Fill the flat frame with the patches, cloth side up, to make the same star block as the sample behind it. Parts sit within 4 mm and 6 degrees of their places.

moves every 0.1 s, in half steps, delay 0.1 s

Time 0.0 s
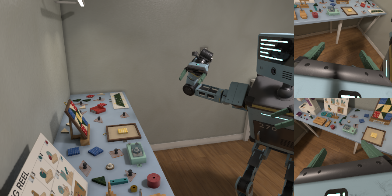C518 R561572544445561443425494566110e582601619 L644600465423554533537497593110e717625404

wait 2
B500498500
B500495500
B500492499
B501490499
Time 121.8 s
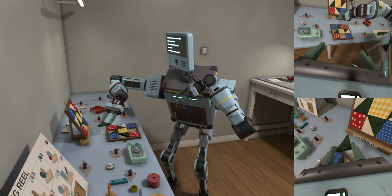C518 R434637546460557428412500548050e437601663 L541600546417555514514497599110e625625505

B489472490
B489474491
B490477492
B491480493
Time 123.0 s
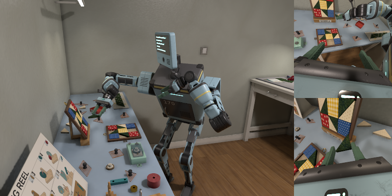C518 R415637573456557430415500553050e426601687 L522600567418555518519497598110e605625520

hold
hold
R503500501
R518502499500494500500
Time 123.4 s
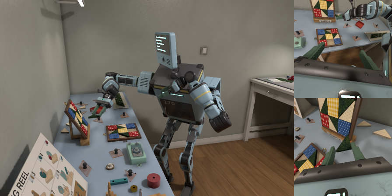C518 R415637573456557430415500553050e426601687 L522600567418554518519497598110e605625520

R535502496500486500500
R553504495500480500500
R569506495500476500500
R584508494500470500500
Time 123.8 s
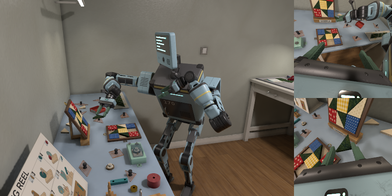C518 R426638572466557425409500541050e426601688 L522600567418554518519497598110e605625520

R592510491499466498500
R596512491499464498500
R597516493500464500500
R597518493500464500500
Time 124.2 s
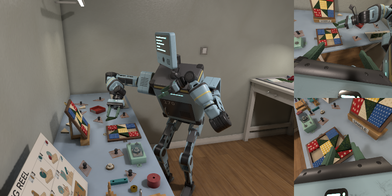C518 R447641570487557419401500515050e425600686 L522600567418555518519497598110e605625520

R595520492500464500500
R588524493499466498500e492504470
R578526495499470498500e498508471
R563526497500474500500e496506472
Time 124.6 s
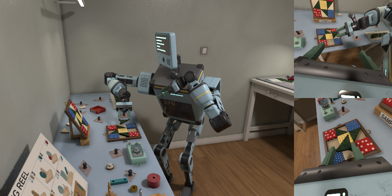C518 R466646568508556418400500490050e424601680 L522600567418555518519497598110e605625520

R546524497500480500500e496506477
R529520498502486499500
R515514498502492499500
R507506501
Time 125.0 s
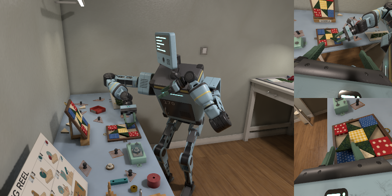C518 R473650568517557420402500479050e424602675 L522600567418555518519497598110e605625520

hold
hold
hold
R500502488
R501504477
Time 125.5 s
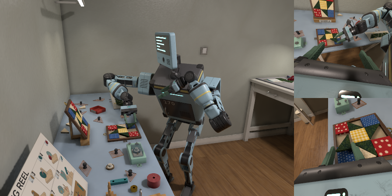C518 R474650567518557420402500479050e423602674 L522600567418554518519497598110e605625520

R500506472
R500504475498500501500
R502504483
R501504490
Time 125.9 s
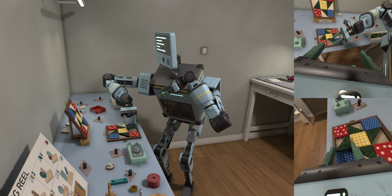C518 R474652562517557419402500479050e423602669 L522600567418555518519497598110e605625520

R500504496
R499506498
R500506500
R500506500
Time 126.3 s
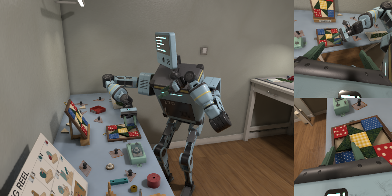C518 R474653561517556419402500479050e423602668 L522600567418554518519497598110e605625520

R500504500
hold
R498500501
R496500505
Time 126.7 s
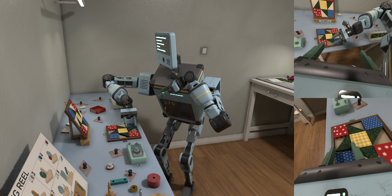C518 R474653561517556419402500479050e423603668 L522600567418554518519497598110e605625520

hold
hold
R500502500
hold
R500500500500500500512
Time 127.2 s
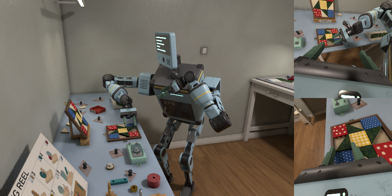C518 R473653561517556419402500479050e423603669 L522600567418554518519497598110e605625520

hold
hold
hold
hold
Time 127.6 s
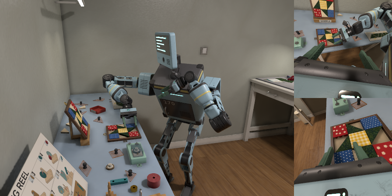C518 R473653561517556419402500479062e423603669 L522600567418554518519497598110e605625520

hold
R500488500
R496476500
R479468507500504500500
R460466514500506500500
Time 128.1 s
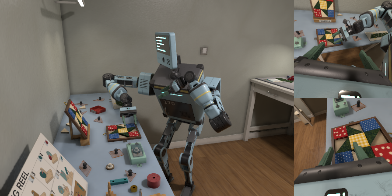C518 R471649562516556419402500480062e423600671 L522600567418554518519497598110e605625520

R434472521500508500500
R415480525500510500500
R405490527500510500500
R400496527500510500500
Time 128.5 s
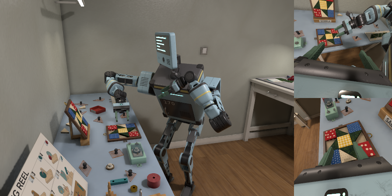C518 R454644568511557418401500486062e425599685 L522600567418554518519497598110e605625520

R399498528500510500500
R399500528500510500503
R399500528498510501500
R399500525499510503500
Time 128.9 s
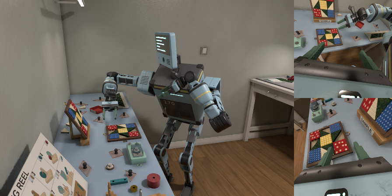C518 R432644574505556418400500494065e428603696 L522600567418554518519497598110e605625520

R398500523501510502500
R397500522500508500500
R397502517500508500500
R397502513501508502500
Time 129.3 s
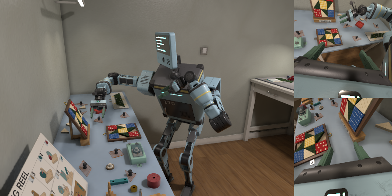C518 R410644579500556417400501500065e429604698 L522600567418554518519497598110e605625520

R396502507501508502500
R396500499501508502500e487494466 Le500502500
R398502487500508500500
R405508471500506500500
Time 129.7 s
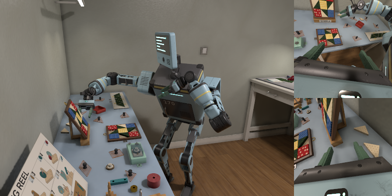C518 R388645578496557418400501505065e426602691 L522600567418554518519497598110e605625520

R419510452501506502500
R441516441501506502500
R466520444
R483524454
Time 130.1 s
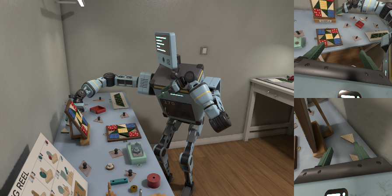C518 R374648567494557418400500508065e423602673 L522600567418555518519497598110e605625520

R494522469
R498516485500502500500
R500508496
hold
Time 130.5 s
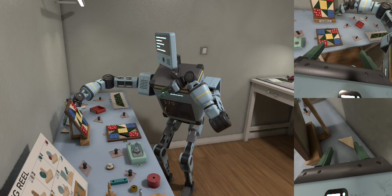C518 R374651563493557418400500509065e423603668 L522600567418555518519497598110e605625520

hold
R498502488
R494502473
R494504465
R492506466501498502500
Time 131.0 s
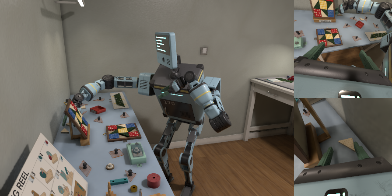C518 R373651559493557418400500509065e423604663 L522600567418555518519497598110e605625520

R494504473
R497502486
R499500494
hold
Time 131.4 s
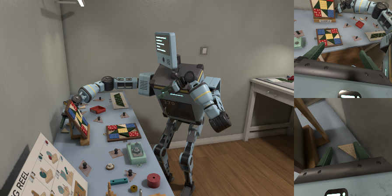C518 R372652554493557418400500508065e424605658 L522600567418555518519497598110e605625520

hold
hold
R494502490
R490504478
R492508474
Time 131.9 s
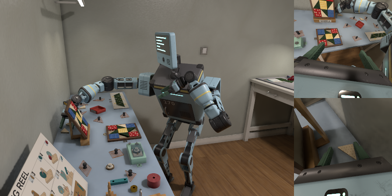C518 R371652552493557418400500508065e424606654 L522600567418554518519497598110e605625520

R494508481
R496512489
R498516497
R500512500
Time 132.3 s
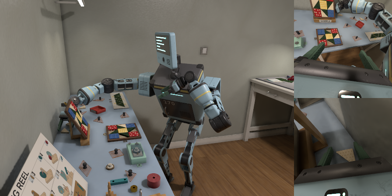C518 R370655549493557418400500508065e425608650 L522600567418555518519497598110e605625520

R500506500
hold
hold
R500500500500500500483
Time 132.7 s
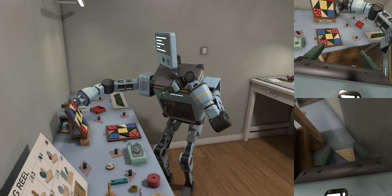C518 R370656549493557418400500508065e425609650 L522600567418554518519497598110e605625520

hold
hold
hold
hold
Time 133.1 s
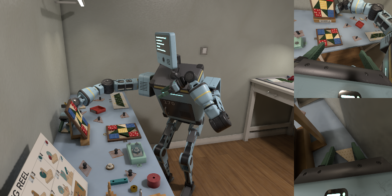C518 R370656549493557418400500508051e425609650 L522600567418554518519497598110e605625520

hold
R500496500500500500495
R498492501
R501492506500500500504
R505496513
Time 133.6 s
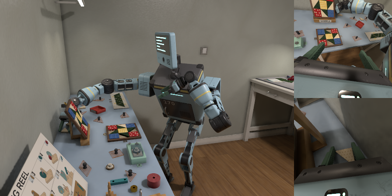C518 R370655549493557418400500508050e425608651 L522600567418554518519497598110e605625520

R510494526
R512492537
R516492544499500498500
R517494546e495498560
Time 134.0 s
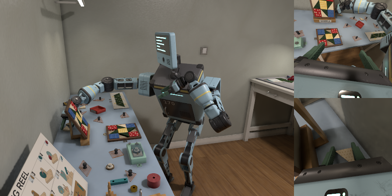C518 R372654555493557418400500508050e423605661 L522600567418554518519497598110e605625520

R516498539e499496551
R512500530e501494538
R508498514e499500519
Re499506505
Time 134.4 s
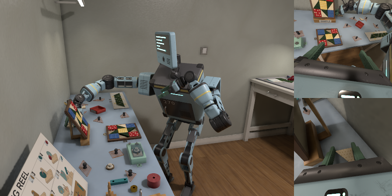C518 R375653563493557418400500509050e423605669 L522600567418555518519497598110e605626520

hold
R500500500
R501498502
R499488503
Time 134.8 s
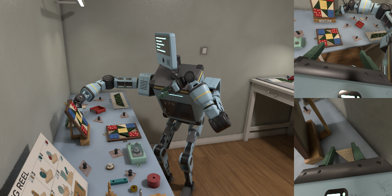C518 R375653563493557418400500508050e423605670 L522600567418555518519497598110e604625520

R500476504
R506468522500498500500
R516466544
R541472555500496500500
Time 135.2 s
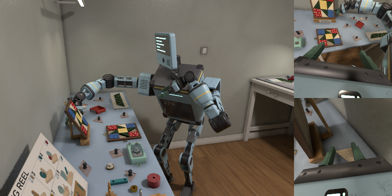C518 R376648567494557418400500508050e424602676 L522600567418554518519497598110e605625520

R570482554500494500500
R594490527500492500500
R606496497499492498500
R609500473499492498500
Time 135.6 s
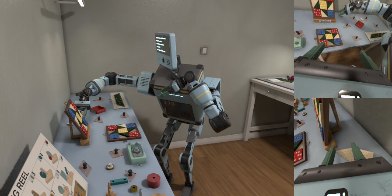C518 R392644575497556418400500504050e426601690 L522600567418554518519497598110e605626520

R607500462500492500500
R606500456502490499500
R601500452501490497500e493476463
R599500448499490498500e492476454
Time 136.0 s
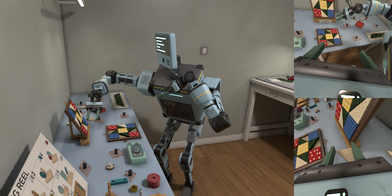C518 R415644567502557418400500498050e426597685 L522600567418555518519497598110e605625520

R598502446500490500500e494468441
R597502445500488500500e496466433
R596500443500488500500e498474428
R596500443502488499500e499488425
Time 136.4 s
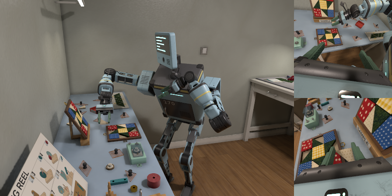C518 R436644554508557418401500490050e425590671 L522600567418555518519497598110e605625520

R595502444502488499500e500500424
R587508446499490498500e503508425
R579512448499490498500
R562518460500492500500
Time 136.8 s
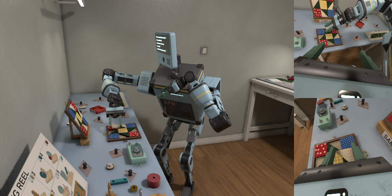C518 R456646542515557419402500482050e426591655 L522600567418555518519497598110e605625520

R546522472500494500500
R529520481
R513514490500498500500
R505508497500498500500
